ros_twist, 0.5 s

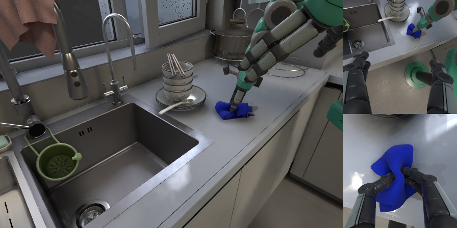R 492 -270 847, 22 -10 -97, -40 -92 1, 10, tips 0 -16 145, 12 10 146, -12 13 144. L 512 40 1116, 16 -55 -82, -92 -37 7, 126, tips 0 75 145, 12 -74 147, -12 -74 147. Camera 691 375 1225, 3 -85 -53, -100 -2 -3

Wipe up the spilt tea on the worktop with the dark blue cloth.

right_twist: {linear: {x: -0.101, y: -0.055, z: -0.008}, angular: {x: 0.10, y: 0.24, z: 0.00}}
right_gripper: {position: 0.000}
right_thumb: {thumb_x: 0.000, thumb_y: 0.000, thumb_z: 0.000}
right_index: {index_x: 0.000, index_y: 0.000, index_z: 0.000}
right_middle: {middle_x: 0.000, middle_y: 0.000, middle_z: 0.000}
left_twist: {linear: {x: 0.000, y: 0.000, z: 0.000}, angular: {x: 0.00, y: 0.00, z: 0.00}}
left_gripper: {position: 0.126}
left_thumb: {thumb_x: 0.000, thumb_y: 0.000, thumb_z: 0.000}
left_index: {index_x: 0.000, index_y: 0.000, index_z: 0.000}
left_middle: {middle_x: 0.000, middle_y: 0.000, middle_z: 0.000}
